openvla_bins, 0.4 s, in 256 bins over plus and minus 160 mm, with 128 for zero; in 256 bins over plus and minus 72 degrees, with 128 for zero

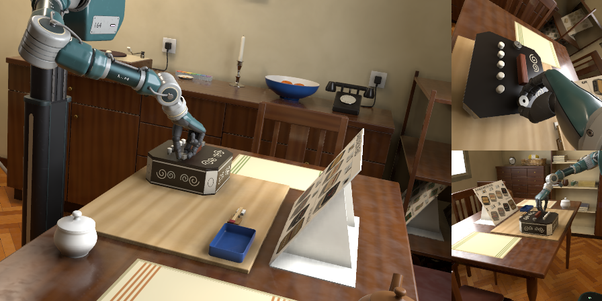R -121 9 1494, -13 96 27, 70 -10 71, 16, tips 14 28 125, 24 60 126, 6 59 125, -10 41 57, -21 40 52. Base. Camera 1321, 13 -95 -28

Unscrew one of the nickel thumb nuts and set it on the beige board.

127 127 129 137 61 110 4 128 128 128 128 128 128 128 128 128 128 129 128 128 129 127 128 128 128
